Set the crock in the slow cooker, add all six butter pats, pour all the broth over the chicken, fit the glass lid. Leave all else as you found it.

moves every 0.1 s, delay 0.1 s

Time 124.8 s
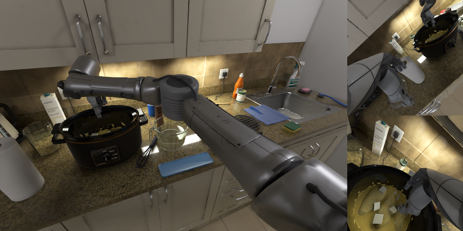C532 R414587397503600491467509594031t513518634i516584635m506547580r489543571e505542342 L360567304500600500519500402089t510501634i525397635m507396635r489396631e356519190

R502499498
R502499498
hold
hold
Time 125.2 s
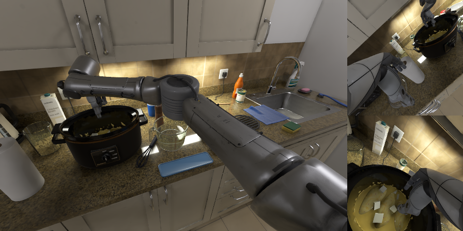C532 R414587397503600491467509594031t513518634i516584635m506547580r489543571e505542342 L360567304500600500520500402089t510501634i525397635m507396635r489396631e356519190

hold
R523491495500501500500 L521498512502502500500t501496500i500504500m500503500r500503500
R544484491 L539499525505504500500t501493500i500508500m500507500r500506500
R554483492500502500500 L548498531505504501500t501491500i500510500m500509500r500509500
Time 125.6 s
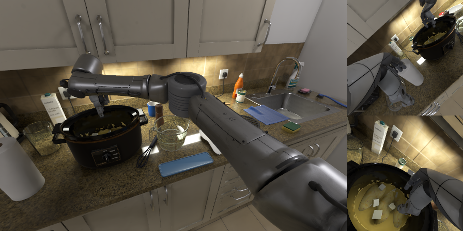C532 R424584395503600492468509594031t513518634i516584635m506547580r489543571e518541347 L368567310500600503517503401081t511497634i525401635m507400635r489399631e356518196

R553484492500503500500e549490513 L548498530505504500500t502490500i500510500m500510500r500510500
R551487491499503500500e548489509 L544499528506504499500t502490500i500510500m500510500r500510500
R550490489499503499500 L541500527506504499500t501495500i500506500m500510500r500510500
R551492489500504499500 L543500528506504500500t501496500i500505500m500505500r500505500
